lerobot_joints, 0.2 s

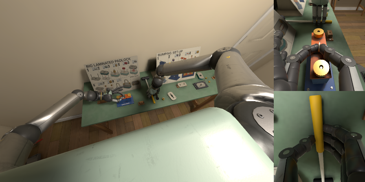R joints 77 47 -115 100 -54 -15 52, 462 -263 869, 4 2 -100, 4 100 2, 12, tips 0 -16 145, 23 14 146, 0 14 147, -23 14 146. L joints 42 36 -69 78 -44 32 109, 484 -7 952, -10 -94 -33, -99 12 -5, 0, tips 0 7 143, 23 -77 146, 0 -6 145, -23 -78 145. Torso joints 888. Base. Head -16 58. Camera 120 -19 1599, 50 -15 -85, -28 -96 0
{"right_j1.pos": 77.4, "right_j2.pos": 46.9, "right_j3.pos": -115.4, "right_j4.pos": 100.0, "right_j5.pos": -54.4, "right_j6.pos": -15.2, "right_j7.pos": 52.5, "right_grip.pos": 9, "right_thumb_x.pos": 0.0, "right_thumb_y.pos": -15.7, "right_thumb_z.pos": 144.5, "right_index_x.pos": 23.0, "right_index_y.pos": 14.3, "right_index_z.pos": 146.1, "right_middle_x.pos": 0.0, "right_middle_y.pos": 13.9, "right_middle_z.pos": 146.8, "right_ring_x.pos": -23.0, "right_ring_y.pos": 14.2, "right_ring_z.pos": 146.3, "left_j1.pos": 41.5, "left_j2.pos": 35.8, "left_j3.pos": -69.0, "left_j4.pos": 78.4, "left_j5.pos": -43.6, "left_j6.pos": 32.4, "left_j7.pos": 109.5, "left_grip.pos": 0, "left_thumb_x.pos": 0.0, "left_thumb_y.pos": 7.1, "left_thumb_z.pos": 143.5, "left_index_x.pos": 23.0, "left_index_y.pos": -77.3, "left_index_z.pos": 145.5, "left_middle_x.pos": 0.0, "left_middle_y.pos": -6.0, "left_middle_z.pos": 145.3, "left_ring_x.pos": -23.0, "left_ring_y.pos": -78.0, "left_ring_z.pos": 144.7, "t1.pos": 887.9, "forward.pos": 0.0, "left.pos": 0.0, "turn_left.pos": 0.0, "pan.pos": -16.4, "tilt.pos": 58.5}

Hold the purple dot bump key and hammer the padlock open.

{"right_j1.pos": 76.8, "right_j2.pos": 50.9, "right_j3.pos": -114.4, "right_j4.pos": 100.4, "right_j5.pos": -50.3, "right_j6.pos": -11.8, "right_j7.pos": 48.1, "right_grip.pos": 0, "right_thumb_x.pos": 0.0, "right_thumb_y.pos": 7.4, "right_thumb_z.pos": 133.1, "right_index_x.pos": 23.0, "right_index_y.pos": 3.2, "right_index_z.pos": 142.2, "right_middle_x.pos": 0.0, "right_middle_y.pos": 0.4, "right_middle_z.pos": 141.1, "right_ring_x.pos": -23.0, "right_ring_y.pos": 2.0, "right_ring_z.pos": 141.7, "left_j1.pos": 41.5, "left_j2.pos": 35.8, "left_j3.pos": -69.1, "left_j4.pos": 78.1, "left_j5.pos": -43.7, "left_j6.pos": 32.3, "left_j7.pos": 109.4, "left_grip.pos": 0, "left_thumb_x.pos": 0.0, "left_thumb_y.pos": -11.9, "left_thumb_z.pos": 132.7, "left_index_x.pos": 23.0, "left_index_y.pos": -77.2, "left_index_z.pos": 145.6, "left_middle_x.pos": 0.0, "left_middle_y.pos": 23.8, "left_middle_z.pos": 126.1, "left_ring_x.pos": -23.0, "left_ring_y.pos": -77.7, "left_ring_z.pos": 144.9, "t1.pos": 887.6, "forward.pos": 0.0, "left.pos": 0.0, "turn_left.pos": 0.0, "pan.pos": -16.2, "tilt.pos": 58.4}
